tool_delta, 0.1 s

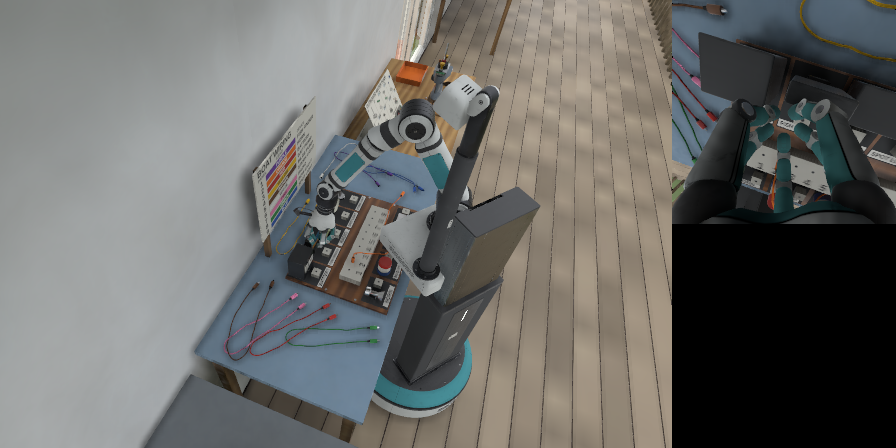R -18 1268 1015, -15 98 -15, 85 20 48, 27, tips 0 -21 147, 21 -7 146, 13 17 147, -13 18 146, -20 -7 147. Base. Camera 2196, 3 76 65, 100 -4 0

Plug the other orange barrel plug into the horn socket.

R528555492505511521501i500500500m500500500r500500500l500500499 B500500500
